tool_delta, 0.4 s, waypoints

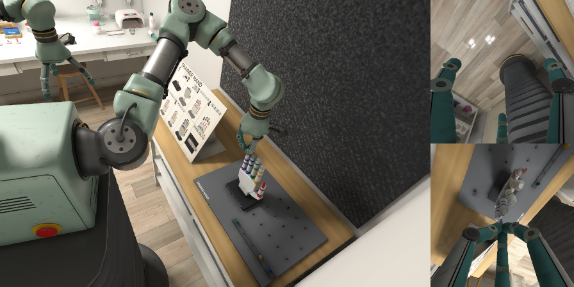R 173 569 543, -1 100 0, -85 0 -53, 0, tips 0 -8 147, 7 4 146, -5 4 147. L -469 484 708, 0 100 0, 96 0 27, 142, tips 0 82 147, 71 -41 147, -71 -41 147. Base. Camera 820, 8 71 70, 99 -11 0

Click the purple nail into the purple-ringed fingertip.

R500495510500500501501t500513493i485491490m515488489 L500499500500500500500 B500500501
